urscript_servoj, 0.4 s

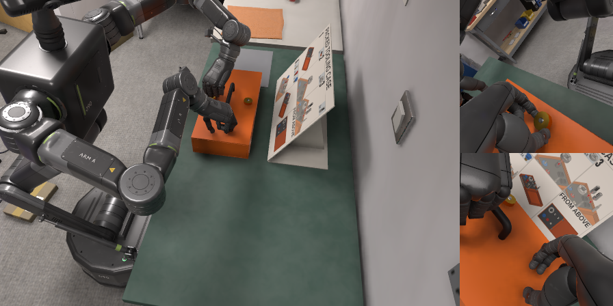R joints 86 18 -79 112 48 -88 69, 460 42 88, -1 0 -100, 94 35 0, 27, tips 15 26 124, 23 67 125, 6 68 125, -10 41 63, -21 40 57. L joints 110 54 -108 102 133 -72 -81, 412 189 89, 0 -1 -100, 47 88 -1, 9, tips 20 -32 123, 15 -68 125, 6 -45 63, -10 -43 56, -22 -42 51. Torso joints 212. Base. Camera 620 -692 862, -11 63 -77, 99 17 0
servoj([1.5023, 0.3184, -1.3771, 1.9548, 0.8452, -1.5354, 1.2060]) # right
rq_move(184) # right
set_thumb([0.015, 0.026, 0.124]) # right
set_index([0.023, 0.067, 0.125]) # right
set_middle([0.006, 0.068, 0.125]) # right
set_ring([-0.010, 0.041, 0.063]) # right
set_little([-0.021, 0.040, 0.057]) # right
servoj([1.9193, 0.9443, -1.8784, 1.7733, 2.3247, -1.2618, -1.4171]) # left
rq_move(230) # left
set_thumb([0.020, -0.032, 0.123]) # left
set_index([0.015, -0.068, 0.125]) # left
set_middle([0.006, -0.045, 0.063]) # left
set_ring([-0.010, -0.043, 0.056]) # left
set_little([-0.022, -0.042, 0.051]) # left
set_torso([0.212])
set_base([0.000, 0.000, 0.0000])

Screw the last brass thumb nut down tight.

servoj([1.4905, 0.3212, -1.3925, 1.9559, 0.8253, -1.5276, 1.2095]) # right
rq_move(186) # right
set_thumb([0.015, 0.028, 0.124]) # right
set_index([0.024, 0.068, 0.125]) # right
set_middle([0.006, 0.068, 0.126]) # right
set_little([-0.021, 0.039, 0.057]) # right
servoj([1.9141, 0.9318, -1.8726, 1.7602, 2.3314, -1.3009, -1.4523]) # left
rq_move(255) # left
set_thumb([0.018, -0.034, 0.123]) # left
set_index([0.014, -0.066, 0.126]) # left
